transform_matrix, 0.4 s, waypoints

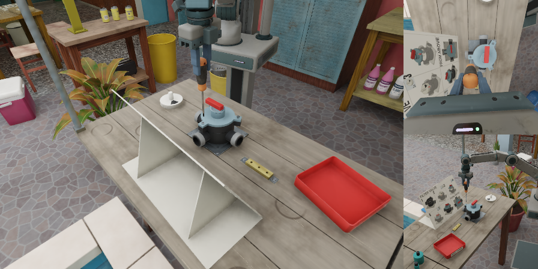R 679 257 289, -1 0 -100, -98 17 1, 30. Camera 1201 613 581, -63 -44 -65, -55 83 -3
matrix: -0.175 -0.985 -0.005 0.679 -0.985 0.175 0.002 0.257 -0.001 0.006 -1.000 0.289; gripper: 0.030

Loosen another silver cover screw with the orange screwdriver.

matrix: -0.132 -0.991 -0.004 0.679 -0.991 0.132 0.001 0.257 -0.001 0.005 -1.000 0.286; gripper: 0.020
